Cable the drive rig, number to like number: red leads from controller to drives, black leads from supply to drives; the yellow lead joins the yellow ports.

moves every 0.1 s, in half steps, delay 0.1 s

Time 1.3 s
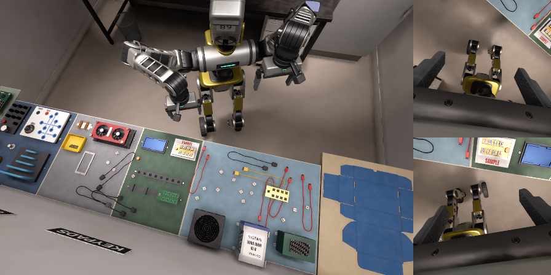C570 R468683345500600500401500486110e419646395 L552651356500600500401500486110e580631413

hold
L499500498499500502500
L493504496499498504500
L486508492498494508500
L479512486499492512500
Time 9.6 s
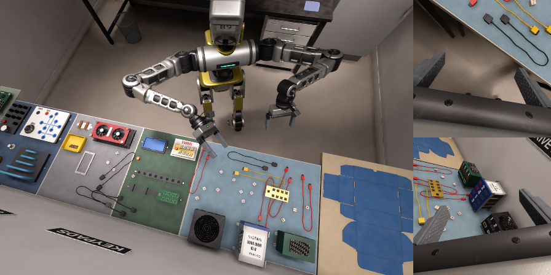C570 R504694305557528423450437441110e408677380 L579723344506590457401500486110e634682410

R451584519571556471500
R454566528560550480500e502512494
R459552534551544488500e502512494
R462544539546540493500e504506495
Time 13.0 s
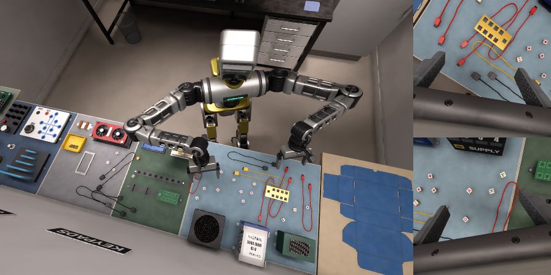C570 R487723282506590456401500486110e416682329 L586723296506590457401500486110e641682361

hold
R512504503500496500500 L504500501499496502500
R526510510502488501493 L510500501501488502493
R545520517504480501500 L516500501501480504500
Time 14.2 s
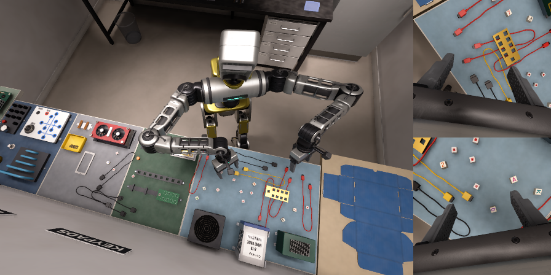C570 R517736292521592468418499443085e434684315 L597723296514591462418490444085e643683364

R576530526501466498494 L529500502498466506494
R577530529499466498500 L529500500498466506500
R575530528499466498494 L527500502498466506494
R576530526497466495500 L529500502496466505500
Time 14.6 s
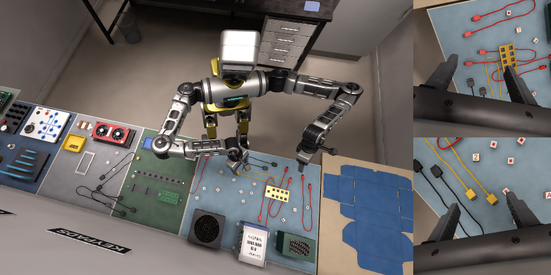C570 R534742298529592475435500424073e446688310 L603723297519592465436485425073e644684366

R576530526497466495495e556520487 L529500502496468505495
R571528527497468495500e553516490 L526500503496468505500
R567526526497470495500e548516493 L524500503496470505500
R551520519497478495500 L518500501497478503500e502496507
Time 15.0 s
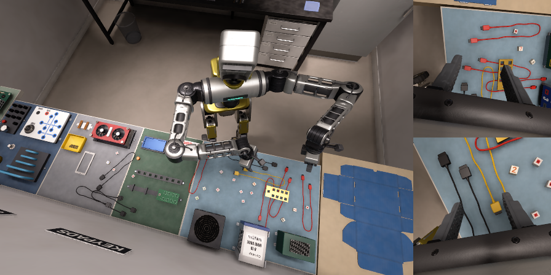C570 R550749304537591482457500410062e458693306 L609723297524592469458481411062e644685367

R532512511499486498500 L512500501498486501500
R515504504 L506500502499492502500
R504502501501498498497 L502500501500498500497
R500500500501500498497 L500500500500500500497
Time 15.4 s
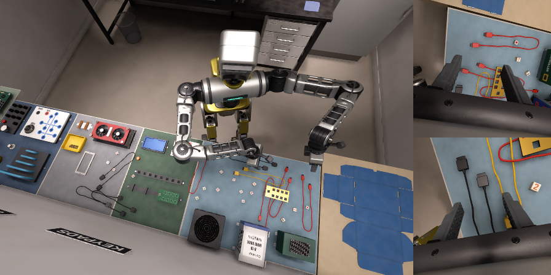C570 R559752307541590486468500405062e465695306 L612723298526592470470478407062e645684368

L498500499
hold
hold
R510512495500500500494
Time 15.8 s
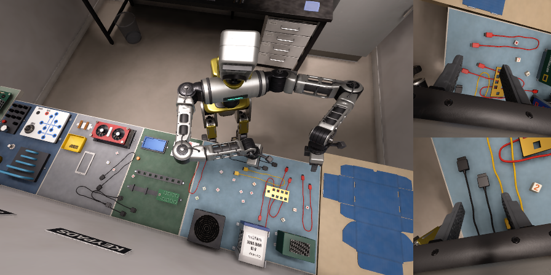C570 R559752307542590486468500405059e464695306 L612723298526592470470478407059e645684368

R522526490499500502480
R532542484
R539552482498500499495
R531554486
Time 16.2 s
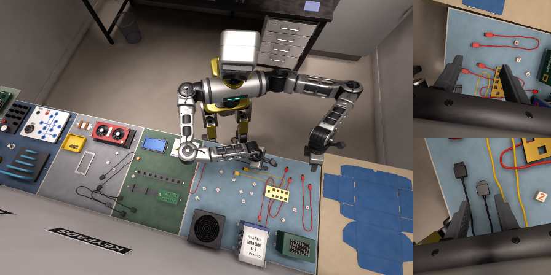C570 R564759304541590486468500405034e469698306 L612723298526592470470478407059e645684368

R519548493
R507538496
R502528499
R500518500
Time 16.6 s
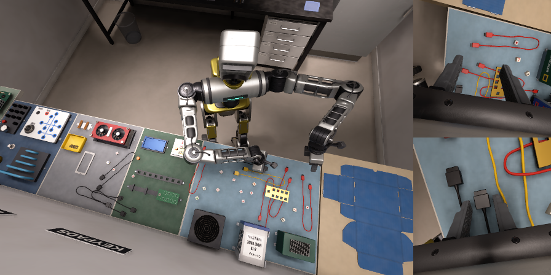C570 R568769302541590485468499405034e474705306 L612723298526592470470478407059e645684368

R499512502
hold
hold
R500510500501500502466
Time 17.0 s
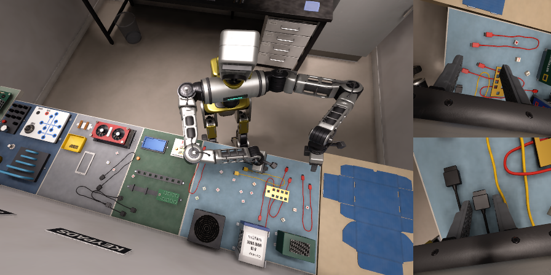C570 R568770302542590485468500405034e474706307 L612723298526592470470478407059e645684368

hold
hold
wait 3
R498502499
R494492498
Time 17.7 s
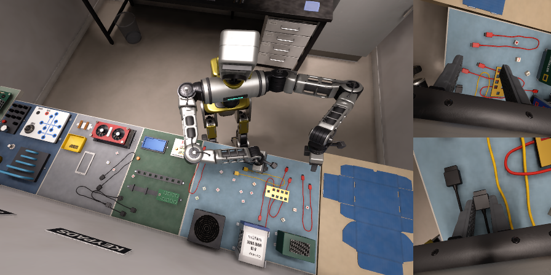C570 R568770303542590486468500405023e474706307 L612723298526592470470478407059e645684368

R485470494500506500500 L500498500500502500500
R475448486500514500500e476460495 L498496501501504498500
R465446477500522500500e472458496 L496500501
R457456469500528500500 L493504502501502498500
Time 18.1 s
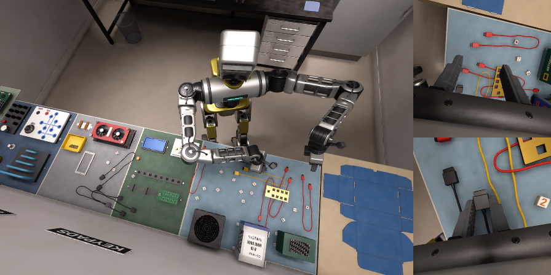C570 R564762300540590483461500408023e471702306 L612723298526592470468479408059e645684368

R455472462501532502500 L489508503502502499500
R457482456501536502500 L486508504
R460490453500536500500 L486510504502500499500
R460492453500536500500 L486512504
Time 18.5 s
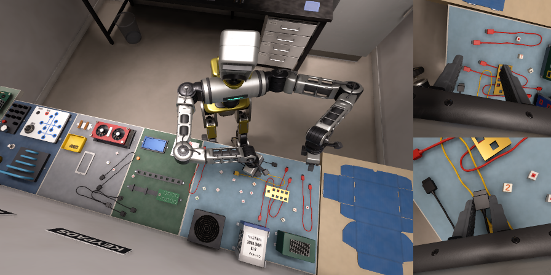C570 R554756292534590474439500421023e465697306 L610724298526592471467480408059e644684367

R457492454500536500500 L484512504501500498500
R452492457498536499500 L484512506502498499500
R444494465498536499500 L482512505503498497500
R438496471500534500500e467488505 L479514506
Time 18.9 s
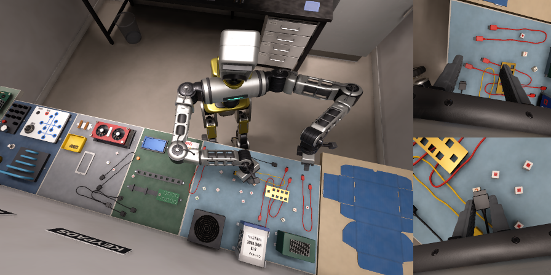C570 R544755282526590465420500440023e459696306 L606727300528592473468482407059e643684364

R433498474501534502500 L479516506502500499500
R430498477501536502500 L479516506503500497500
R431498478500536500500 L477518506503500497500
R435498479498534499500 L472520509503500497500
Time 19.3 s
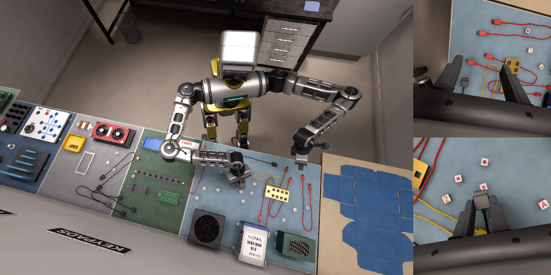C570 R529754277515590460407500464023e451695308 L601730301530592474467484407059e641684361

R448500485498526499500 L463528512506498495500e482492470
R464500489500518500500 L449536516508498494500e473496457
R481500492 L434546518508498494500e461506443
R493500496 L425556522509496492500e446512430
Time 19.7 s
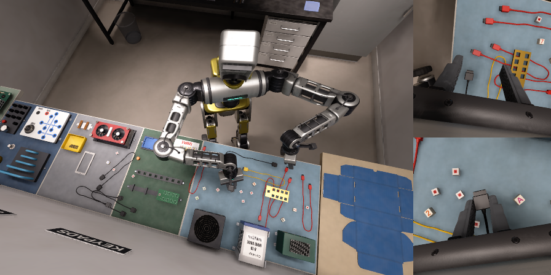C570 R519754274508590457402500481023e444694310 L592737304534592479468490406059e637684354

L422558525509496490500e436514427
L426554524509498490500
L445540517508498494500
L464526510505498497500
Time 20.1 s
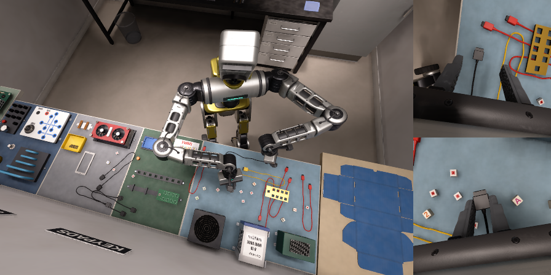C570 R518754273508590457402500481023e443694310 L576749309541590485470498405059e623687338

L482514505
hold
hold
hold
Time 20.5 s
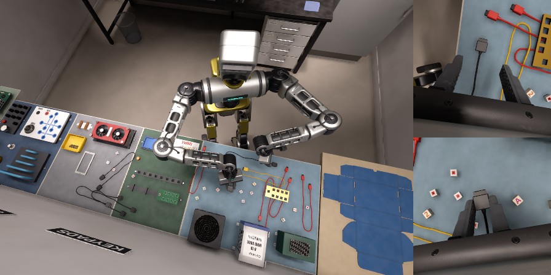C570 R518754273508590457402500481023e443694310 L573752310542590487470500404059e618689334

L509510498500502500494
L518526495500502500480
L529542492500502500500
L536552490500502500495
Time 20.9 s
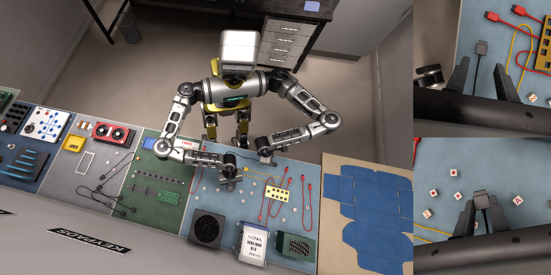C570 R518754273508590457402500481023e443694310 L575756309542590487469500405039e620691335

L529552494500502500500
L518546497500502500500
L507536498
L501528498e497506497
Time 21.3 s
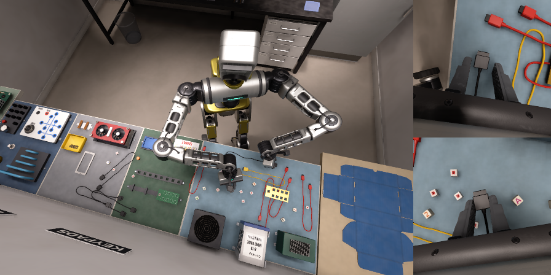C570 R518754273508590457402500481023e443694310 L581766308542590486468500405034e623696338

L500518500
L500508500
hold
L500502500
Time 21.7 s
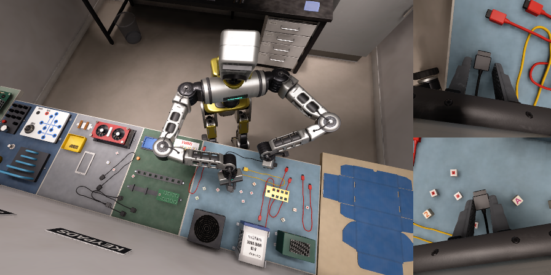C570 R518754273508590457402500481023e443694310 L581770308542590486468500405034e623698337

hold
L500500500
hold
L500500500
L500502500
hold
hold
L500502500500500500466
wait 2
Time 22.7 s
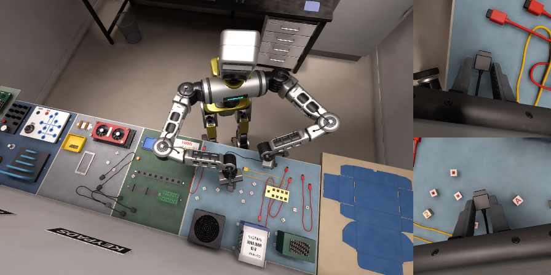C570 R518754273508590457402500481023e443694310 L581770308542590486468500405023e623698337

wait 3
L500494500
R499496502 L498482499499502502500
R499478504 L495458503499504504500
R498458508 L490436505498506506500
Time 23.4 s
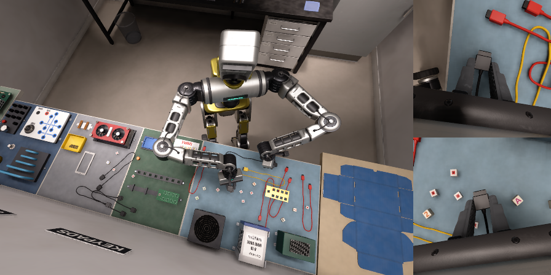C570 R518754273508590457402500481023e443694310 L580768308541590486468500405023e623697337

R495440511501502498500 L483418508500508508500
R492426512 L478406510500510508500
R492418514501500496500e484458512 L476402512497512510500e506450514
R491420516e486456513 L473402513497512512500e505446518
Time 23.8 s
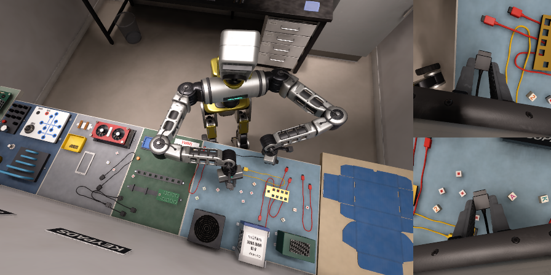C570 R517741276509590457402501481023e441689311 L577751310535592483462497408023e626689340

R488424519501500498500 L466406517496514513500
R486430525501500496500 L456412521496518513500
R483434530 L447416524494520513500
R480438534503500497500 L442418529494520515500
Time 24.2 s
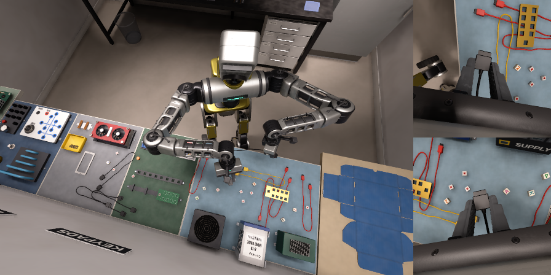C570 R515724280512590458402504481023e437681314 L570730313523594476452490413023e627679344

R479440536503500497500 L442420529493520517500
R480444534501500496500 L445424525494522515500
R484452525 L459438511493524508500
R487464515 L478452496495526503500
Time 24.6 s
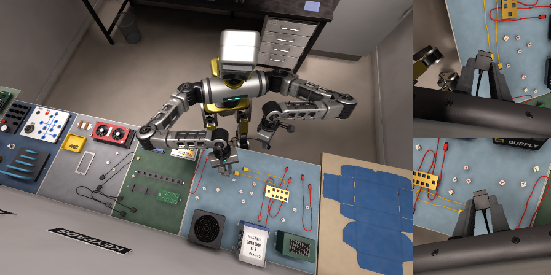C570 R510711288514590459402507481023e432676318 L557712319508594468441479422023e623671344

R490476505501502502500e495482509 L500470479497528497500
R492486498 L516484465497530489500
R496490493499502504500 L524490459496532486500
R494492492499502504500 L523490457496532486500
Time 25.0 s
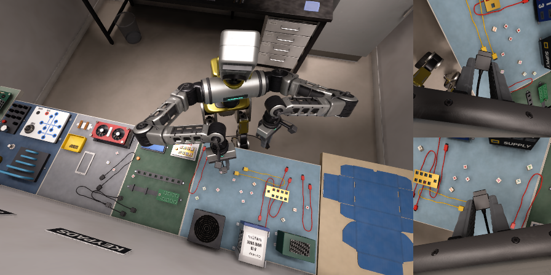C570 R508705290513590459402506482023e431673320 L556705316503593464425479437023e624670345

R493490494499502504500 L523490459496530484500
R493490494499504504500 L523492459497530482500e507502504
R495490494 L524490459496532484500e508502507
R496490493499502504500 L524488459496532484500e507504504
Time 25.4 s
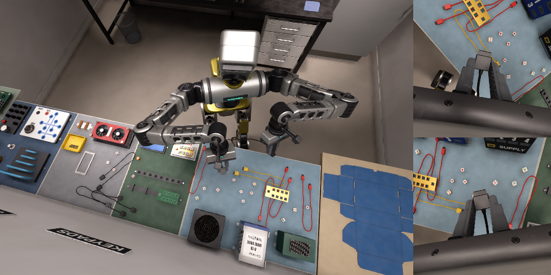C570 R507703288510590458401503484023e432671320 L561703306505592461410487458023e625672345

R493492494499502504500 L522490461496530484500e504506501
R493492494499502504500 L519492462498528485500e504504501
R495494494 L517494472497522489500
R499496498498502501500 L511494482498514493500
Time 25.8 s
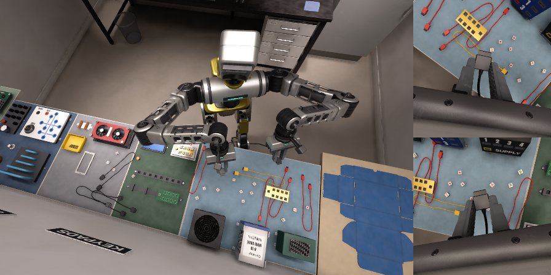C570 R505701287507590457401500485023e433670320 L566701298506591458402497480023e626673346

R498498499 L504496493499506496500
hold
hold
hold
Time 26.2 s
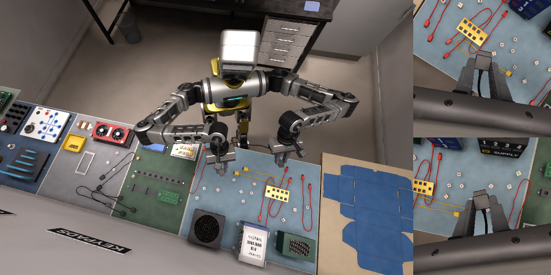C570 R505700286506590456401500486023e433669320 L567700295506590457401500486023e627673346

hold
L500500500
B499500495
B499500481
L498500499 B500500463
L496500499500502500500 B500500451
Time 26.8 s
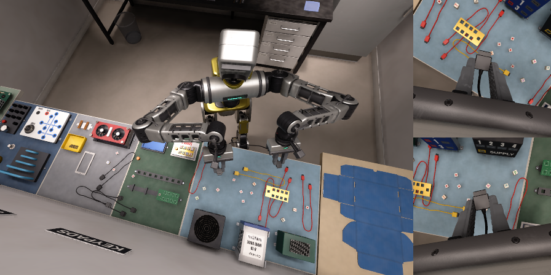C570 R501700287504590456400500490023e431669323 L563700294505590456401500490023e625673344

R496500499 B500500448
B500500455
B500500470
R502500499
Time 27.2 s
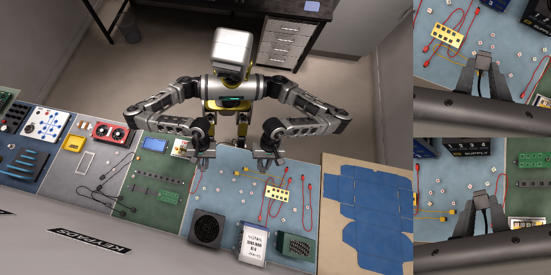C570 R484700291498590456400500504023e420670337 L547700289498590456400500505023e616673329

R504500499 L504500501
hold
hold
hold
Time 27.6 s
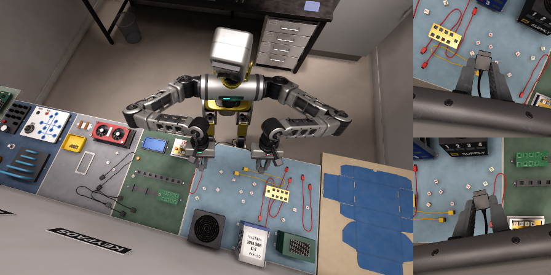C570 R484700292497590456400500505023e419669338 L546700289498590456400500506023e615673327

R502510494 L498512491
R503522484500502500500 L497526480500502500500
R505540470500506500500 L492548462500506500500
R507554460500506500500 L490564449500506500500
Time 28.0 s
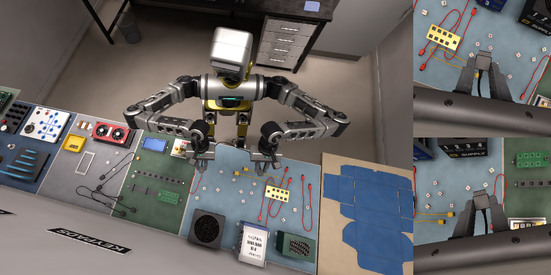C570 R484703289497590456400500507023e420671338 L546704286497590456400500507023e615674327

R509562455500506500500 L488574442500508500500
R510564453498508499500 L488578440500508500500
R510564453498508499500 L488580440498508501500
R508564452500508500500 L488580440498508501500e487536486
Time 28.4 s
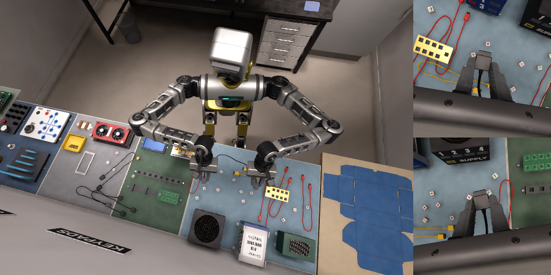C570 R486717279494590456401500512023e423676332 L543720273495590457401500512023e612683323

R510566453500508500500e523524478 L488578440500508500500e481532486
R510566453500508500500e525522480 L489578438500508500500
R508564452498508499500 L487578438498508499500
R508564452498508499500 L488578440498508499500
